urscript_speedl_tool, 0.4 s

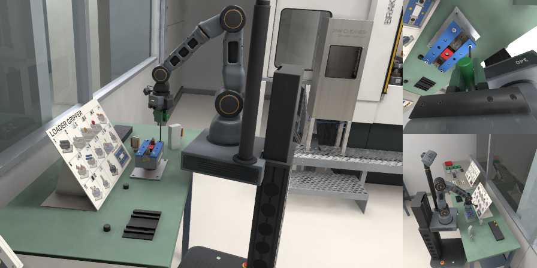R -139 454 1389, 0 100 0, 59 0 80, 17. Base. Camera 1516, 2 34 94, 100 -6 0

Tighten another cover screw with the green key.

speedl(in_tool([0.000, 0.004, 0.000, -0.01, -0.01, 2.23]), a=5)
rq_move(255)
set_base([0.000, 0.000, 0.000])
